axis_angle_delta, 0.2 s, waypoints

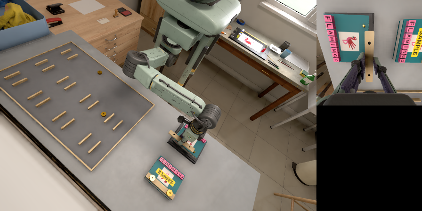R 585 364 882, -1 -1 -100, 100 -1 -1, 21. Base. Camera 990 278 1554, -58 -14 -80, -56 79 26

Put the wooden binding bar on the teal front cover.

position: -1.4 3.4 -0.7; rotation: 0.41 -0.19 -0.89 0.9; gripper: 0.0
base: 0.0 0.0 0.0
